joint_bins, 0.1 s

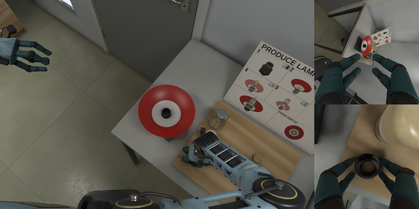R joints 14 78 -66 97 -116 42 -52, 288 -434 27, 0 0 -100, -17 -98 0, 58, tips 19 -37 131, 19 37 131, -19 37 131, -19 -37 131. L joints 55 33 -49 68 -68 76 -74, 559 79 335, -5 -86 -51, -1 -51 86, 26, tips 18 21 131, 19 -21 131, -19 -21 131, -19 21 131. Torso joints 889. Base. Camera 113 -276 981, 40 -1 -92, -3 -100 -1

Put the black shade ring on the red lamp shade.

128 128 128 128 128 128 128 126 128 130 128 128 126 128 128 126 128 128 130 128 128 128 128 128 128 128 128 58 128 128 128 128 128 128 128 128 128 128 128 128 128 128 128 128
